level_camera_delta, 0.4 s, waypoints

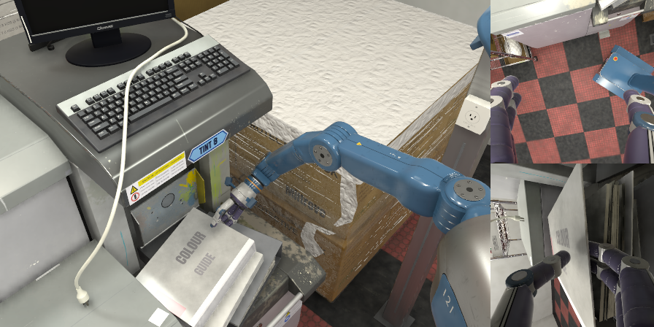R -92 1101 906, -69 49 -53, 30 86 40, 15, tips 0 -11 146, 12 22 147, -12 21 147. L 5 580 143, -18 97 17, 86 7 51, 126, tips 0 75 145, 12 -74 147, -12 -74 147. Camera 1938, 0 69 73, 100 1 0

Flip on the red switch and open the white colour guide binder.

R500500500500500500489t500508498i500494498m500494498 L500500500500500500500
